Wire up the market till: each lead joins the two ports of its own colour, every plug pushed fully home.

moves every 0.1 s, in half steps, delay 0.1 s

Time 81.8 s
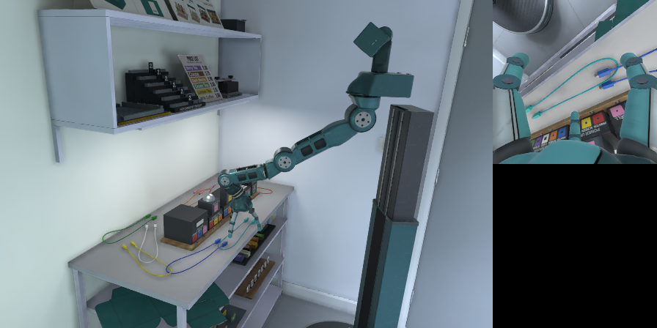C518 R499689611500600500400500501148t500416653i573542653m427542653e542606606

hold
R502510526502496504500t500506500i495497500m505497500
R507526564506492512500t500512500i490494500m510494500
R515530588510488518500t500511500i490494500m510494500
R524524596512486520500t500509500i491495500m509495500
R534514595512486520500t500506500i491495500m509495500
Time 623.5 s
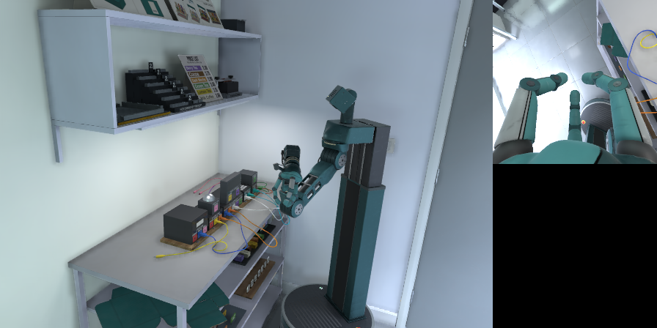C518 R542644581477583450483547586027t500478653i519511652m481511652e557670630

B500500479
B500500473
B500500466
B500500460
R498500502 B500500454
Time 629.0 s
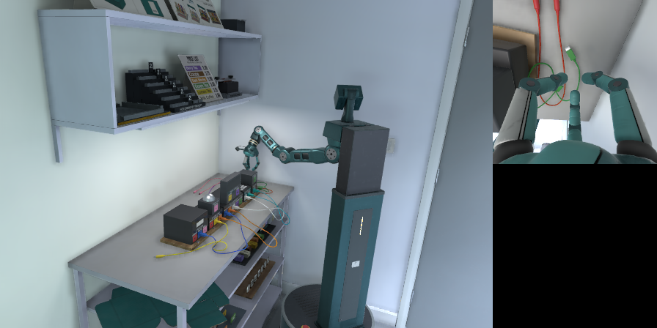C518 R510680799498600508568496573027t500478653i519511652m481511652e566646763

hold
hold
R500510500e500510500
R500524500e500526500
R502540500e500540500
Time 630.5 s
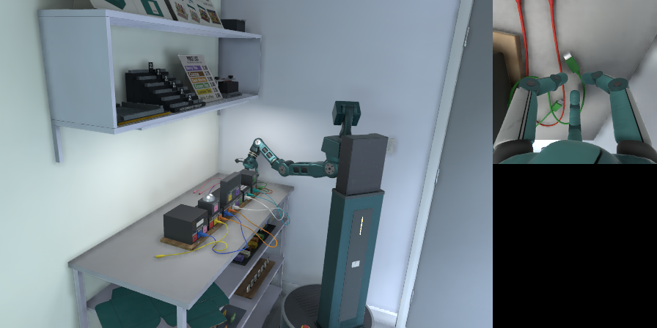C518 R510699799497600508568496573027t500478653i519511652m481511652e566666763

hold
hold
R482510500500498500500
R468520499500496500500
R474526500
R488530502
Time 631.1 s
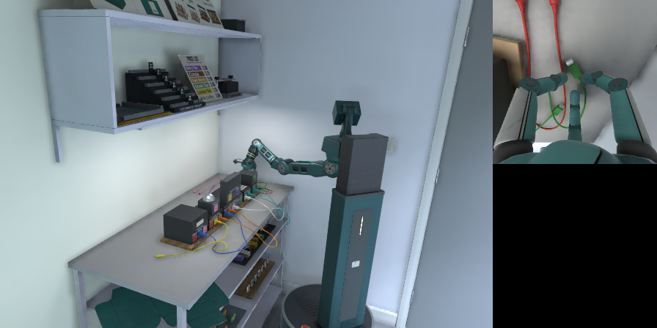C518 R507702799498600508567496574027t500478653i519511652m481511652e564663762

R496524500
R498514500
R500512500
hold
hold
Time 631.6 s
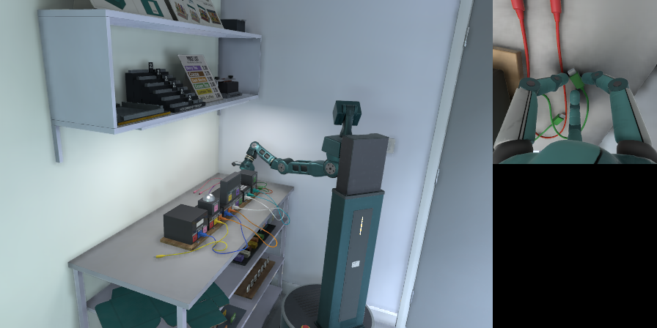C518 R505705799497600508567496574026t500479652i519511652m481511652e564663762

Rt500501501i498499500m502499500
Rt500503501i493496500m507496500
Rt500503501i496498500m508495500
R502510504t500499500i499500500m502499500
Rt500504498i494497497m505497497
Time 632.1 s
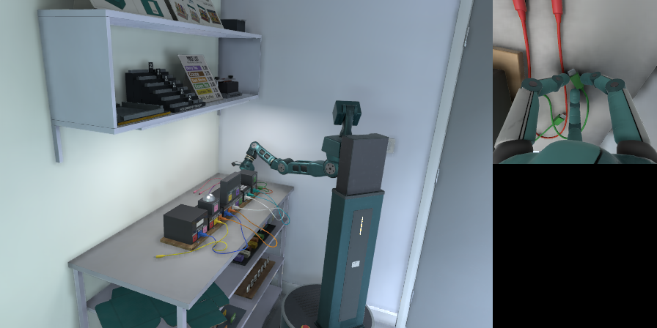C518 R505705798496600508567496575021t500481653i517510653m484509653e564663762

Rt500508497i489494495m509495495
Rt500511496i486492493m512493493
Rt500509497
hold
Rm510494495
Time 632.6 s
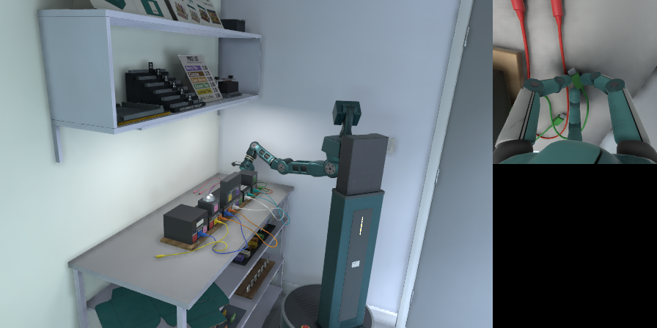C518 R505706799497600508567496575017t500485651i516510653m486508652e564663762

hold
hold
R502510504
hold
R502508504
R502504502
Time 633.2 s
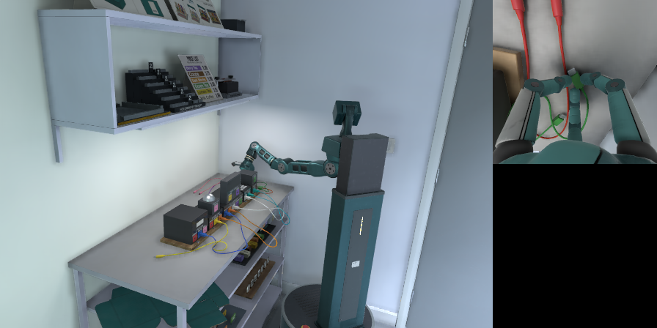C518 R505706799497600508566496575016t500485651i517510653m486508651e564663762

R502496502
R502486502
R502472502t500504498i488493495m508495496
R500452500i491495496
R498442498t500501500
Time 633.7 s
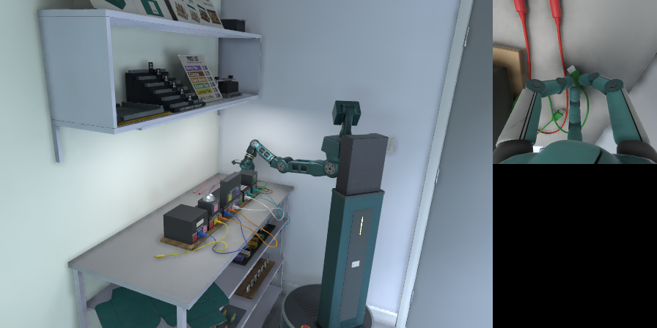C518 R505701799497600508567496574009t500489650i514508652m490506650e564661762

R500460498t500501500
R500486498
Ri490494495
hold
Rt500502499m505497497
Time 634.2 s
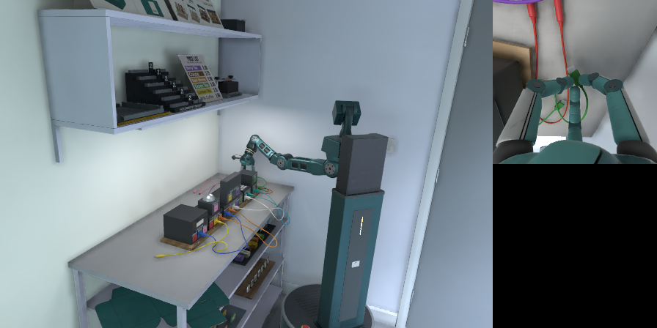C518 R505694799497600508567496574009t500489650i514508652m490506650e563656763

R502500502i490494494
R502498502m506497497
R508472498498510504500
R516434494494524510500
R522412494492530514500
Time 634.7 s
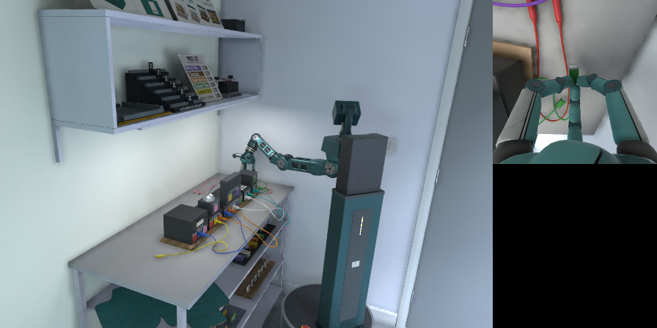C518 R506690799496600507571498571004t500487651i511506650m495503647e563657763

R524408492492532516500
R526408490494532518500
R526406490496530522500
R532404489498526524500
R538402485500524526500
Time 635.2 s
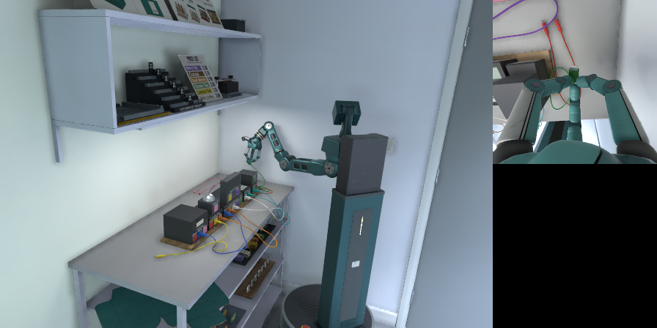C518 R512664796479598505587516547004t500486651i510506650m495503647e568659767

R544404481502520528500
R548408481506514528500
R552410477512512526500
R556412473516510526500
R558420471518510526500
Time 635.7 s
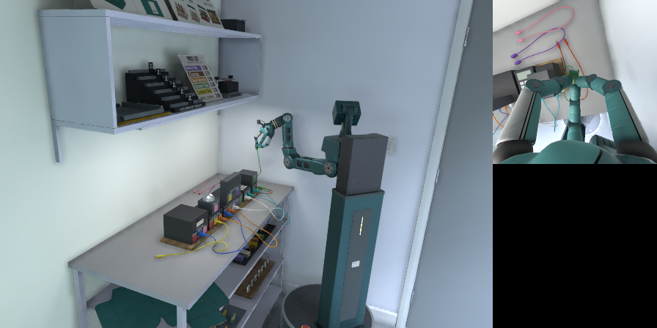C518 R525638791456588517586537535004t500486651i510506650m495503647e575657772

R561424467522510526500
R559434465524508524500
R559448463526508522500
R557462461528508520500
R553476459530506518500
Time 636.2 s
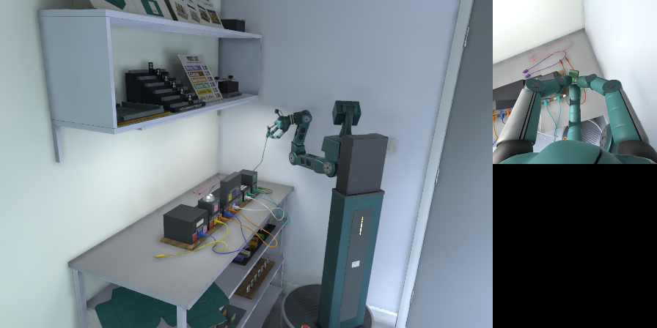C518 R543618781438566542578549539004t500486651i510506650m495503647e585652779

R547510461528502512500
R543550467522500506500
R532580481508496494500
R520598496490492484500
R518604504480490480500
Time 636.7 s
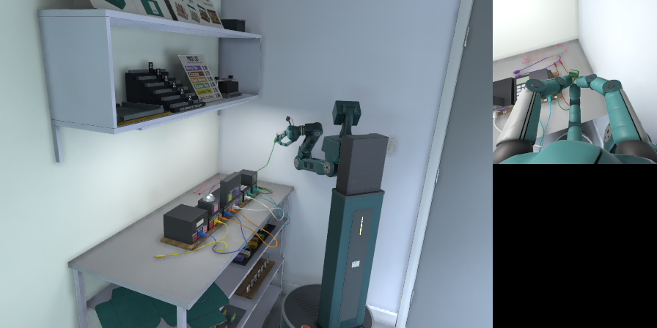C518 R553633774436559549577545546004t500486651i510506650m495503647e593666780

R522602506476492480500
R526600510474498484500
R524600514474504488500
R504598520478508490500
R478594526480510490500
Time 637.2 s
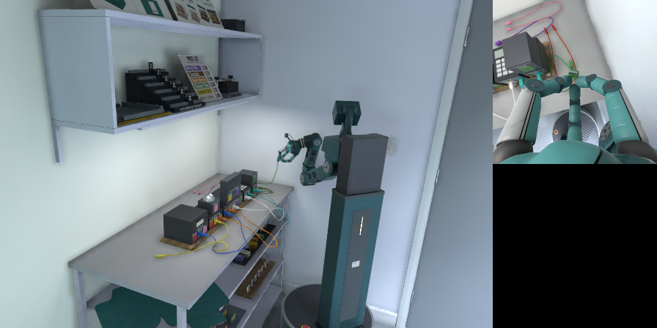C518 R558661777445577533582544536004t500486651i510506650m495503647e602690771

R451582533482512488500
R431566539486512486500
R417554543486510482500
R411546543486508478500
R409542543488508476500
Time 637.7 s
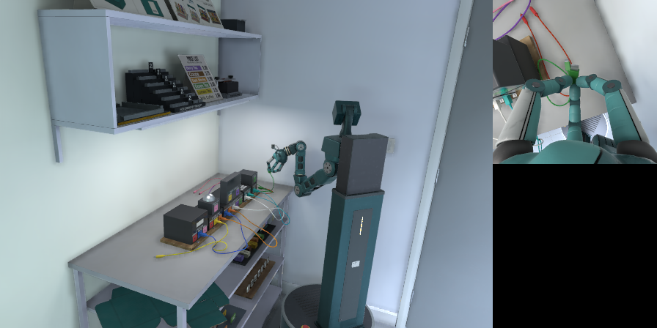C518 R542678786459588525590536523004t500486651i510506650m495503647e592698760

R405536542488510476500
R405534542488510476500
R403536540490510478500
R403536536492510480500
R405534534492510480500
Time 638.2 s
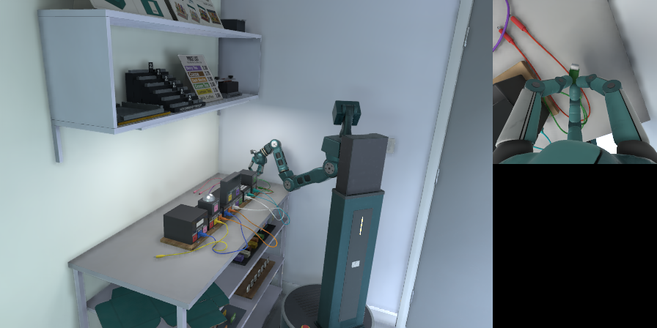C518 R517691797483597516598515512004t500486651i510506650m495503647e575688758

R415528531494508484500
R428522523496508488500
R436520519496508490500
R448522515498506492500
R472532510
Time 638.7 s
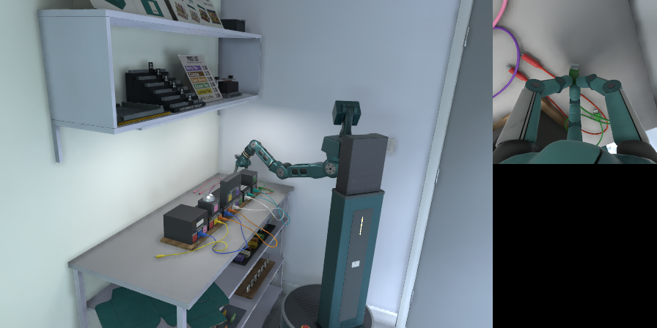C518 R498699803500600509600500504004t500486651i510506650m495503647e562669758

R490536504
R498528502
R500518500500500500500t500504498i494497497m499500500
Rt500498500i500500499m493504503
Rt500491502i508504502m486508505
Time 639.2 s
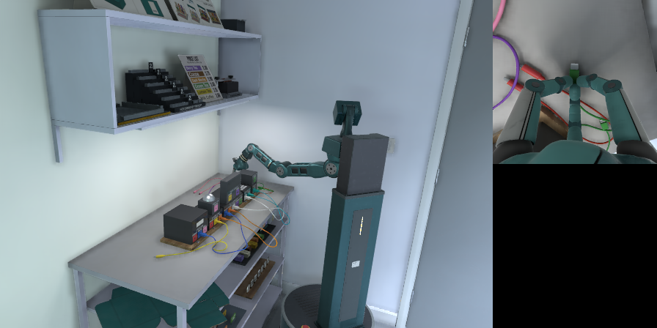C518 R496705804499599511600500503004t500487650i511506650m495503647e561667757

Rt500487503i511507502m482510506
Rt500486503i511506502m480511507
Rt500493501m478513508
Rt500498500m477513509
Rm491505503
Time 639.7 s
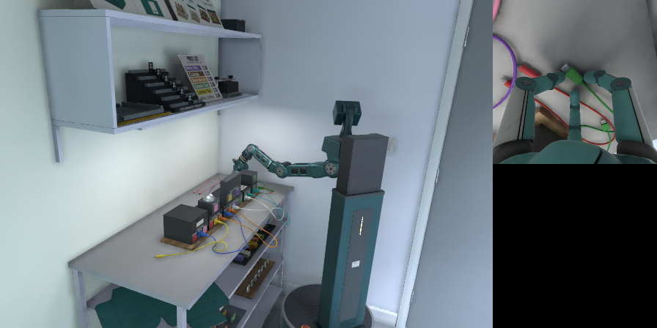C518 R496706804500599510600500503034t500474652i523513652m480512651e561667757

Rm492504503
hold
Rm492505503
hold
R500502500m491505504
R500496500t500501500
R500482498m491505504
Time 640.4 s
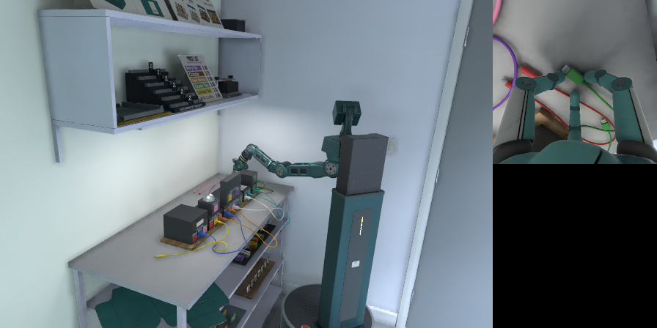C518 R496706804500600510600500503035t500473652i523513653m479512651e561667757

R500460498
R500450500m501500500
R500468500m505497498
Rm506496498
hold
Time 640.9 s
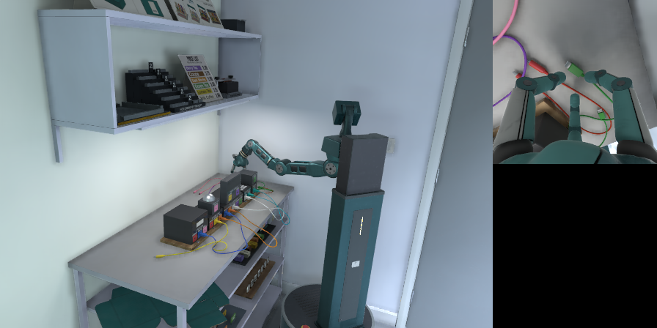C518 R496698804500600510600499503039t500474652i523513652m473516654e560663758

Rm502499499
R500500500502494502500t500504500i496498500m505497499
R498498500510482504500t500503499i496498499m505497498
R494500500514472504500t500501500i499500500m501499500
R492500498516468504500t500501500i499499500m501500500
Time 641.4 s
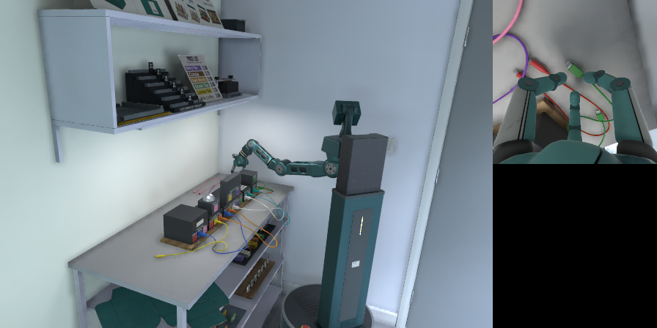C518 R495698804498599513600501510030t500477652i521512652m479512652e560664758

R494500498516468504500t500504499i495497498m504497498
R494502498516468504500t500499500i500500501m500500501
R494500500516470504500t500502499i496498499m504498499
R496502500516470504500t500499501i501501501m499501501
R494500500516468504500
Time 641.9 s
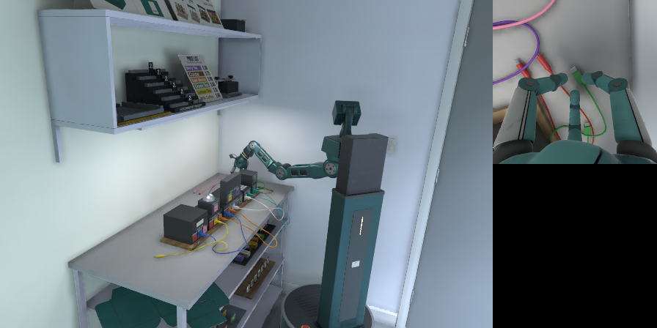C518 R493698804488596526592501539027t500478652i519511652m481511652e562670756

R496502500516468504500
R496500498516468506500
R496500498516468504500
R494500500516470504500
R494502500516470504500
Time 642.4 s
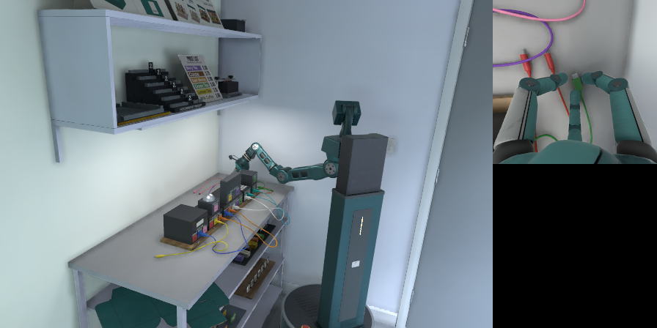C518 R491698804474590535576496565027t500478653i519511652m481511652e564675756

R496502500516468504500
R496500500516468506500
R496500500516470506500
R496502498516470504500
R496502498516468504500
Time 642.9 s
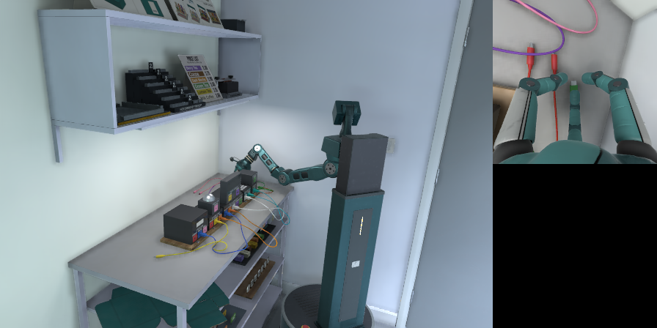C518 R490698804458582539554488583027t500478653i519511652m481511652e566678756

R496500498516468504500
R496500500516468506500
R496500500516470506500
R498502500516470504500
R496502500516468504500
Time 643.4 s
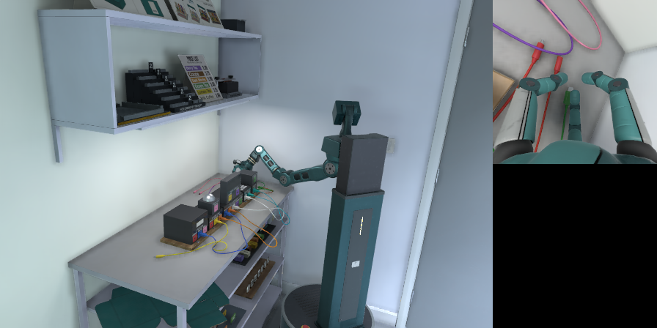C518 R488698804443574536528476593027t500478653i519511652m481511652e568680757

R496500500516468506500
R496500498516470506500
R498500498514474504500
R500500500508486502500
hold
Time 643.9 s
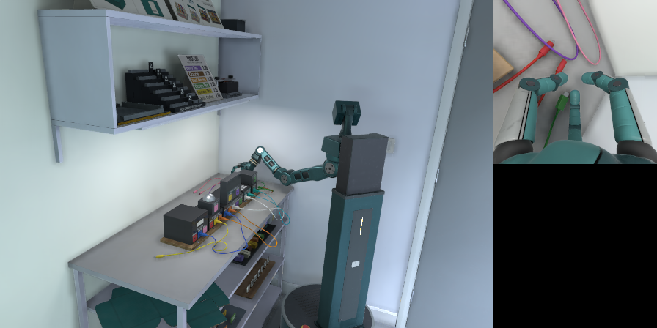C518 R487698803430566529503463593027t500478653i519511652m481511652e569679759

hold
hold
R514506506
R528512512500502500500
R534514515
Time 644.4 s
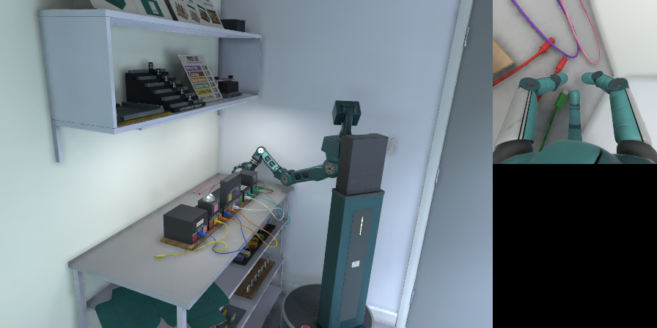C518 R489699804430565528502462592027t500478653i519511652m481511652e570680759

R532516513500504500500
R528520510
R522524508
R512520506
R504514502
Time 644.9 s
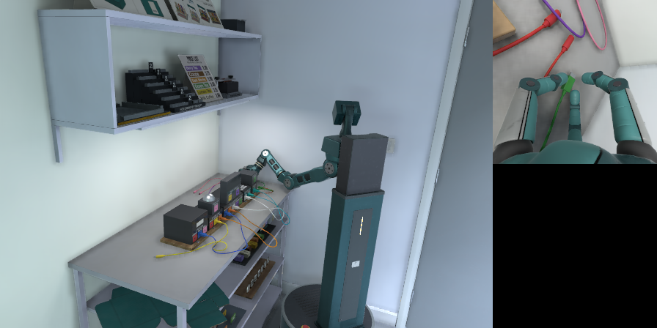C518 R496704807430565530504462592027t500478653i519511652m481511652e575686760

hold
R500506500500500498500
R500506502t500502500i498499500m502499500
Rt500504500i496498500m504498500
R502506502
Rt500503501i496497500m504498500
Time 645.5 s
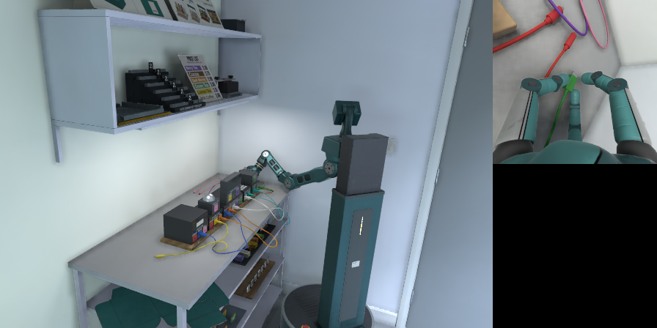C518 R496705807430565530504462592021t500482652i517510652m483510652e576687759

Rt500501500i498499499m502499499
Rt500503498i495497497m506496497
Rt500506496i492495495m510494494
Ri492495495m510494494
Rt500507497m510494495
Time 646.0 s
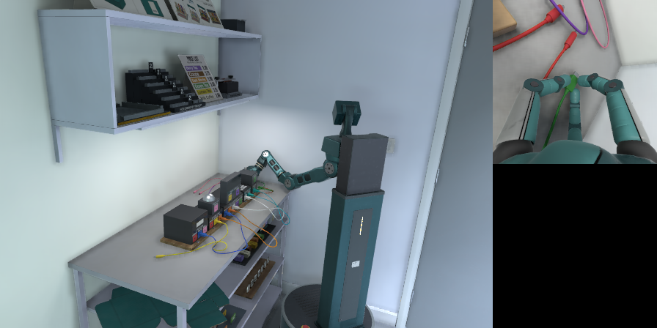C518 R496705807430565530504462592014t500484651i511506650m485509652e576687759

Ri497498499
R500502500
hold
hold
R500504500
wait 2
R500502500
R500498500
R500490500
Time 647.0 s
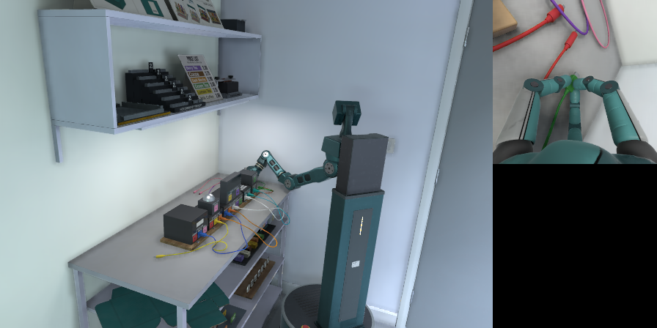C518 R496705807430565530504461592008t500485651i505503647m485509651e576687759

R500478500t500505498i502501501m508495497
R500468500t500503499i505503503m504497499
R500456500t500502499i506504503m503498499
R500450500
R500466500
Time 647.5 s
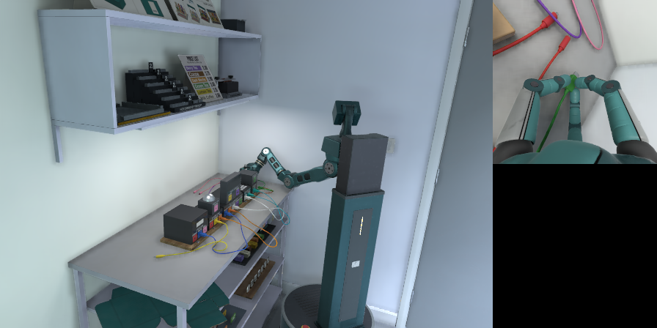C518 R496699807430565530504462592012t500484652i509505649m485509652e575684761

hold
hold
hold
R500498500
R500490498e500492500
R500478500e500480500
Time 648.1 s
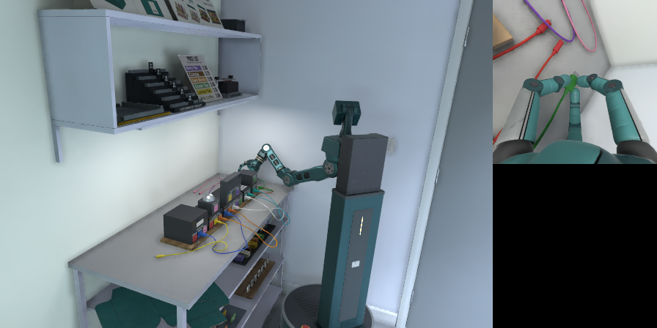C518 R496694807430565530503462592014t500483652i511506650m485509652e574681762

R500468500e500468500
R502460500e500460500
R500452500e500454502
R500448500e498452502
R500452500e500456502
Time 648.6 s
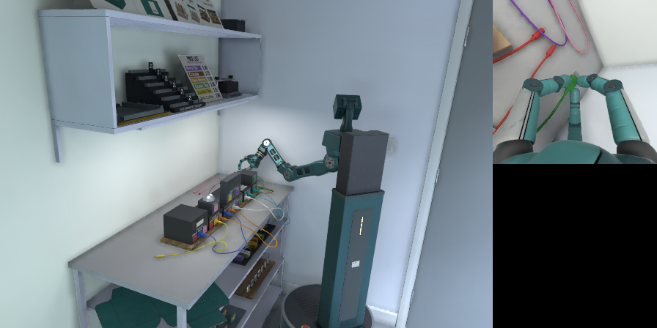C518 R496685807430565530504462592014t500483652i511506650m485509652e574672762

R500458500e500460500
R500464500e500462500
R500462500e500462500
R500462500e500462500
R500460500e500460500
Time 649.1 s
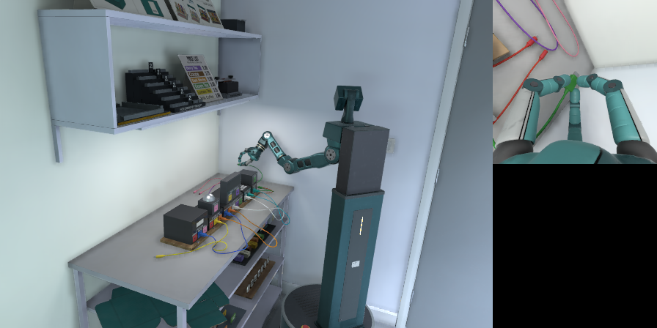C518 R496672807430565530503462592014t500483652i511506650m485509652e574659762

R500458500e500460500
R500462500e500462500
R500466498e500464500
R500464500e500462500
R500462500e500462500
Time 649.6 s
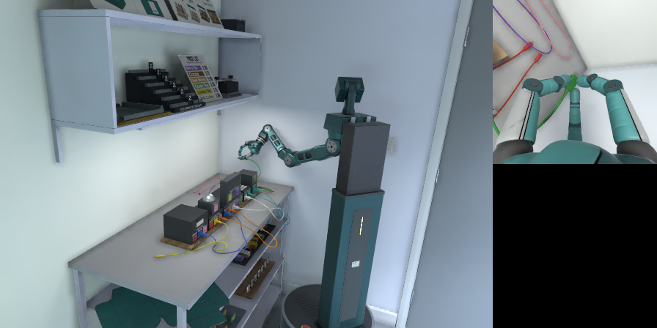C518 R496662807430565530503462592014t500483652i511506650m485509652e574650762

R502462500e500462500
R502462500e500462500
R500460500e500460500
R500460500e500460500
R500462500e500462500
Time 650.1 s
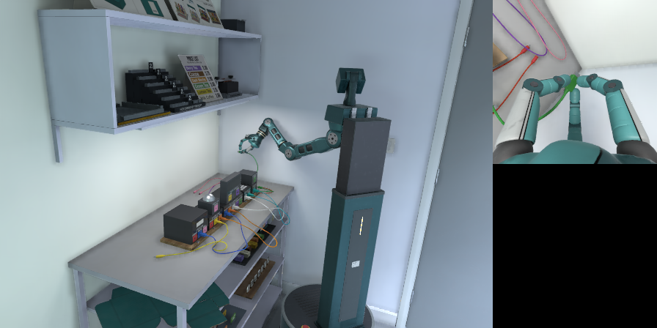C518 R497651807430565530503462592014t500483652i511506650m485509652e574640762

R500470500e502466498
R500482500m503497498e502474498
R500492500m503497498
Rm503497498
Rm503497498
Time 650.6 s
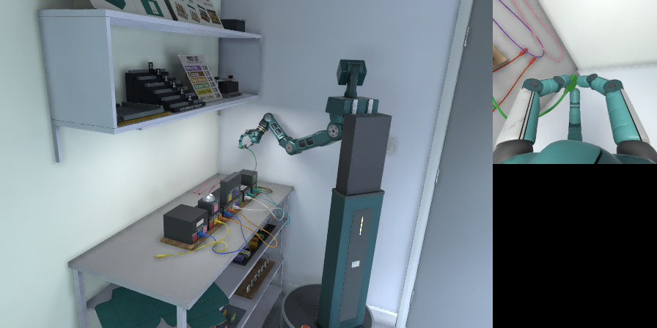C518 R496645807430565530503462592014t500483652i511506650m485509652e574632761

Rm503497498
Rm503497498
R504502496m503497499
R526522476502504506500m503497499
R553544453506508514500m503497499
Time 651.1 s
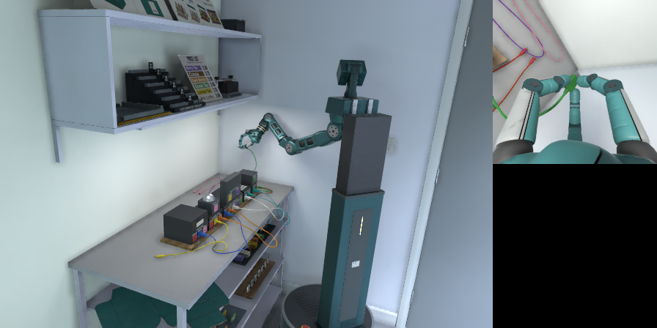C518 R497645807430565530503462592015t500483652i511506650m485509652e574632761

R573552439506508516500t500504499i499499500m505496498
R581548439504506514500t500504498i498499499m506495497
R583546439504504512500t500505498i497498499m507494497
R583546441502504512500t500506497i496498498m507494496
R583544439502502510500t500507497i496498498m508494496
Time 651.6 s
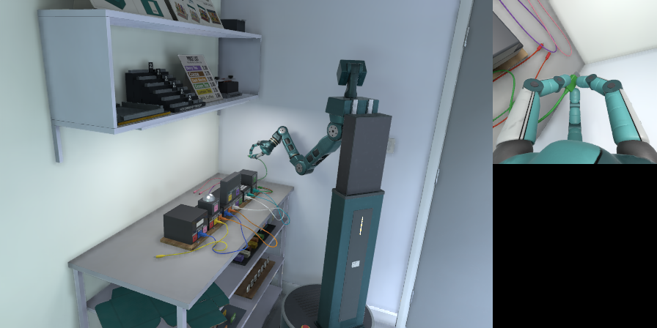C518 R515657792425554537514458590013t500484652i509505650m485509652e591660745

R581542437502502506500i497498498m509493495
R571540429502500504500m508493495
R559538417500496502500t500507497m508493495
R540534407498492500500m508493496
R520532402498490496500m508493496
